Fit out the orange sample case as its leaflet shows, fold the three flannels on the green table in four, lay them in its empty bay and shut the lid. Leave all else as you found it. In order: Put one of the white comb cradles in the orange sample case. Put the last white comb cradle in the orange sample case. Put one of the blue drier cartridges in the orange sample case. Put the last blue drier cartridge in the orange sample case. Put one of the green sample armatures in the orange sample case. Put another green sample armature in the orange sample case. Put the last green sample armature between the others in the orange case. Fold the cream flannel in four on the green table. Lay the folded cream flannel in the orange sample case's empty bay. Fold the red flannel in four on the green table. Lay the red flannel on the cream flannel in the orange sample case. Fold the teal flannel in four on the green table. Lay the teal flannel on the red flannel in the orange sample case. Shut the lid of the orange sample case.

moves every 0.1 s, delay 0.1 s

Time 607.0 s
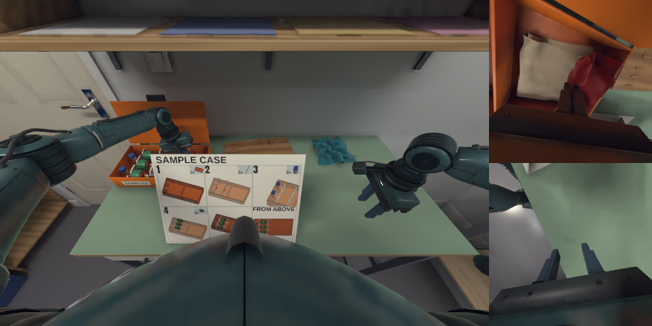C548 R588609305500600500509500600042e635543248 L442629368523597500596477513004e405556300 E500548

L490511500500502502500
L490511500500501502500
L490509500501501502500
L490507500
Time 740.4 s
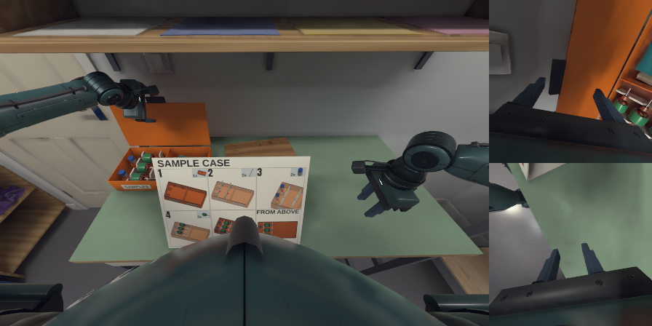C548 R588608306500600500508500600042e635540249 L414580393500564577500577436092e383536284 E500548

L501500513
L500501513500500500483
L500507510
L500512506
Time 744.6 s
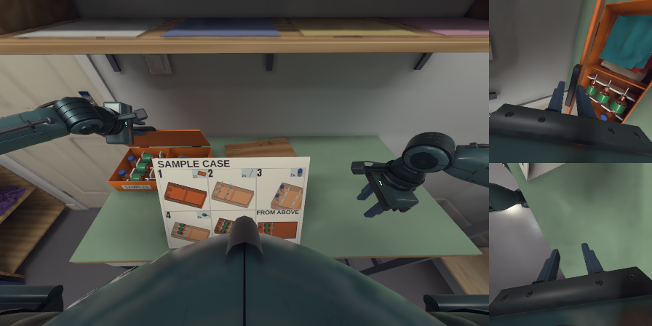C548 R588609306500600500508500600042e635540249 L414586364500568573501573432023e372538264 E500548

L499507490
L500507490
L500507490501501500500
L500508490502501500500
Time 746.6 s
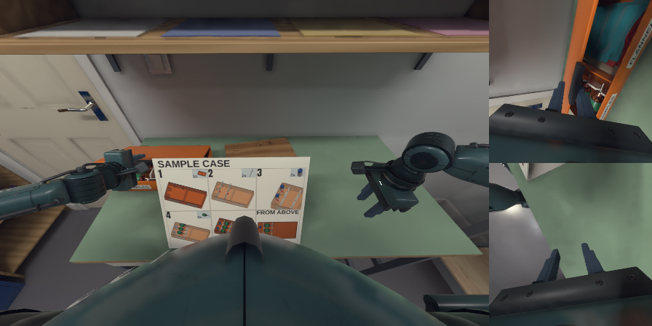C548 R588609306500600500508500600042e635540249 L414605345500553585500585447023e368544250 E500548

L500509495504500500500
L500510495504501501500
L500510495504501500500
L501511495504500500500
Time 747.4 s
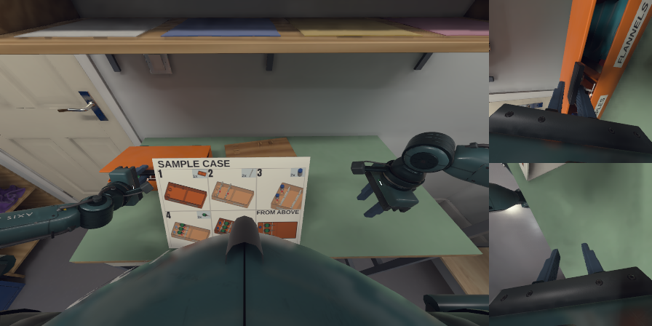C548 R588609306500600500508500600042e635540249 L414614341500543590500590457023e368548251 E500548

L500510497505500500500
L500510497504500500500
L500509498504500500500
L500509498504500500500
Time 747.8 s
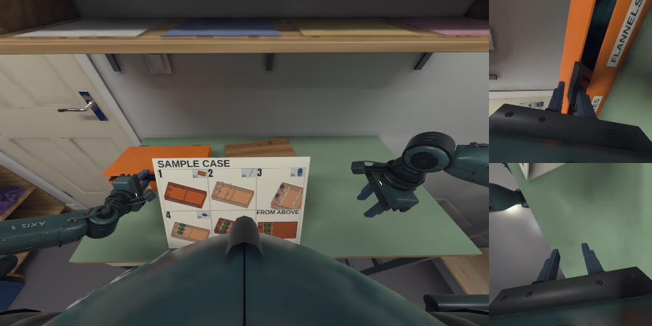C548 R588609306500600500508500600042e635540249 L414619340500537593500593463023e369550253 E500548

L500508498504500500500
L501508498
L501507498502501500500
L501505499
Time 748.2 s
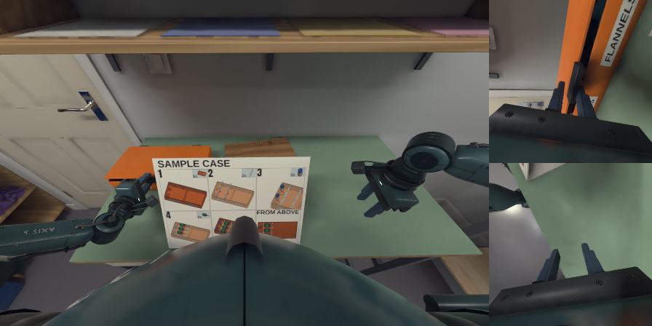C548 R588609306500600500508500600042e635540249 L414623339500532595499595468023e370553255 E500548

L500505499502500500500
L500505499
L500506499502500500500
L500504500
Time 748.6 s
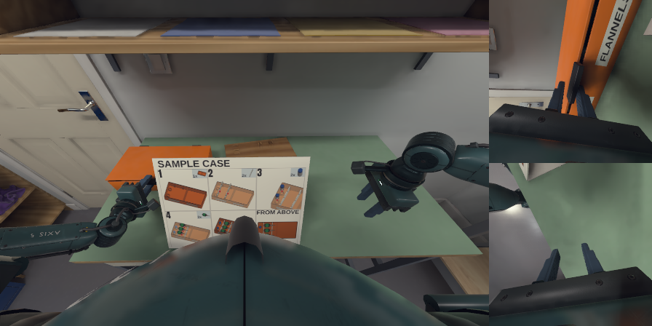C548 R588609306500600500508500600042e635540249 L414625339500530595500595470023e371555256 E500548

L500504500502500500500
L500504500
L500504500501500500500
L500504500502500500500
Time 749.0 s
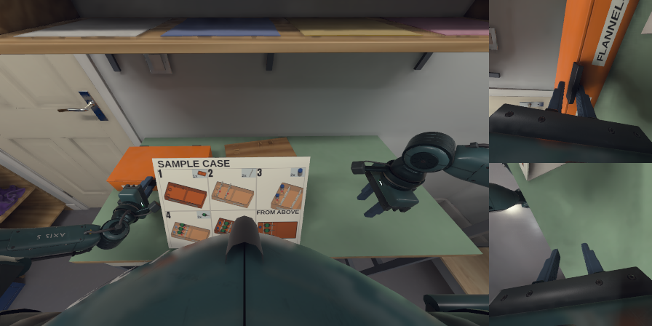C548 R588609306500600500508500600042e635540249 L414627339500528596500596472023e372557257 E500548

L500504499
hold
L500501500
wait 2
R500500500500500500506 L500498492500500500505
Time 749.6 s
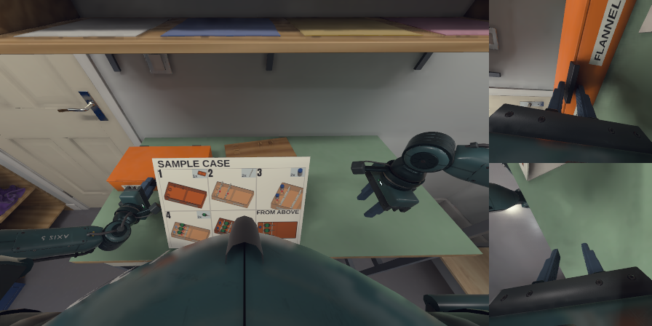C548 R588609306500600500508500600042e635540249 L414628339500526596500596474023e372558258 E500548

R500500500500500500513 L500497483500500500511
L499496478
R500500500500500500509 L498495479500500500509
L497493481498500500500
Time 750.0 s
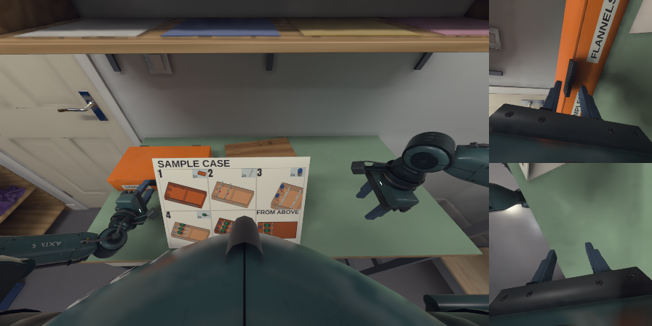C548 R588609306500600500508500600059e635540249 L414626332500526596500596474038e370556254 E500548

R500500500500500500507 L495490483496500500510
L494488485495500500500
R500500500500500500507 L494489485495500500510
L495489485495500500500
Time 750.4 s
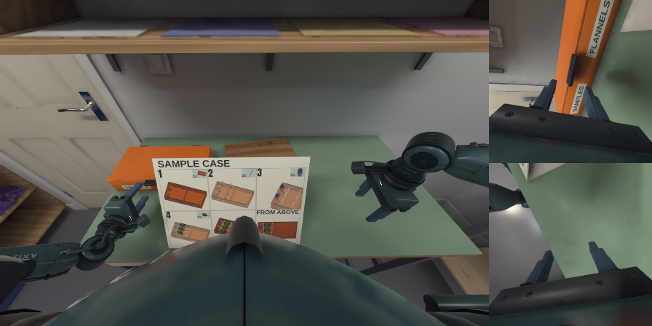C548 R588609306500600500508500600072e635540249 L412622325500532595500595468056e368549246 E500548

R500500500500500500506 L494489484495500501509
L494489484494500500500
R500500500500500500507 L494489485494500500510
L493487488494500500500
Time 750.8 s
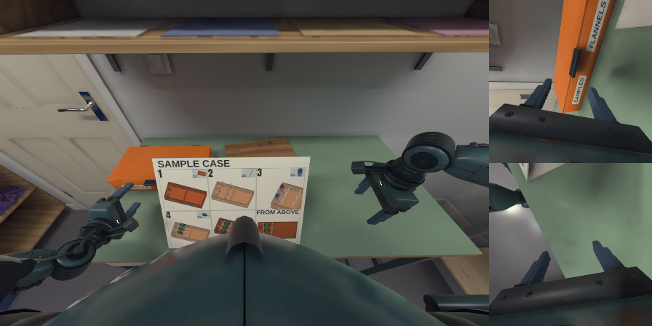C548 R588609306500600500508500600086e635540249 L410618319500539592500592461074e366542237 E500548

R500500500500500500507 L492485490494500500512
L492484491493500500500
R500500500500500500507 L491484491493500501512e503483472
L492484491493500501500
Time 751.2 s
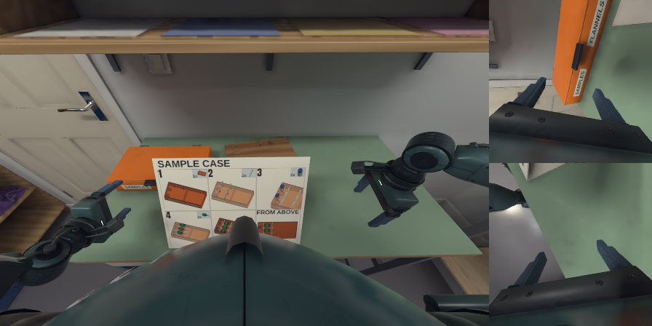C548 R588609306500600500508500600100e635540249 L407611314500548588500588452094e367534226 E500548

R500500500500500500506 L492484491493500500511
L492484491493500500500
L492484491494500500500
L495490494
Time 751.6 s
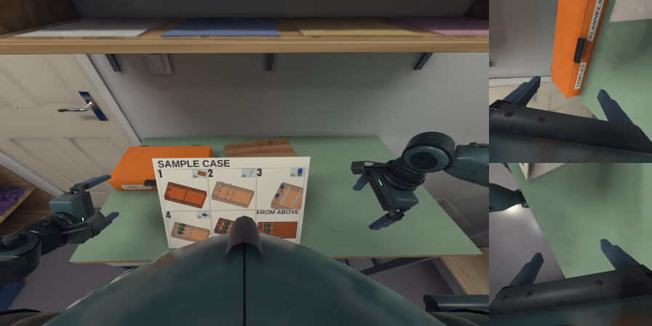C548 R588609306500600500508500600109e635540249 L404605310500556583499583444110e369526217 E500548

hold
hold
L500500501
hold
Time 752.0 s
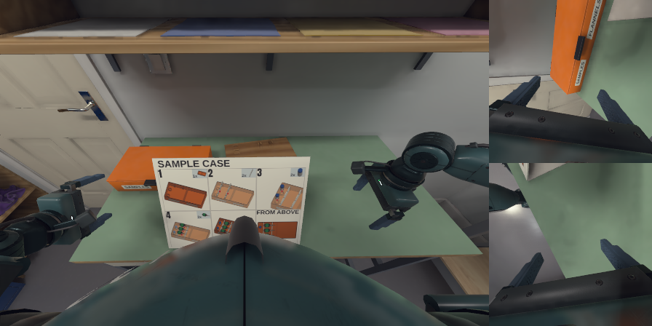C548 R588609306500600500508500600109e635540249 L403603309500557582499582443110e370525216 E500548

hold
hold
hold
hold
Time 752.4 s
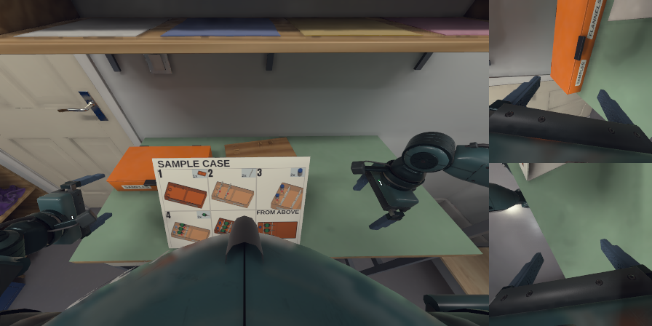C548 R588609306500600500508500600109e635540249 L403603310500557582499582443110e369525216 E500548

hold
hold
hold
hold
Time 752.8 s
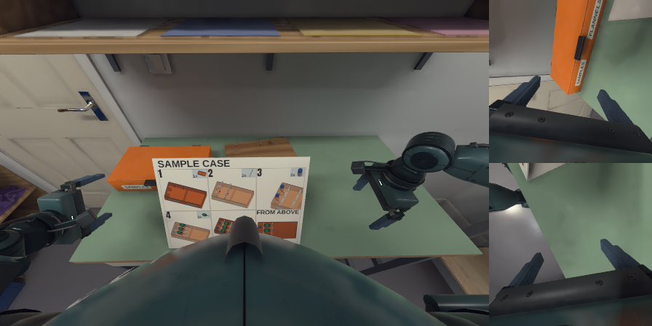C548 R588609306500600500508500600109e635540249 L403603310500557582499582443110e369525216 E500548

done
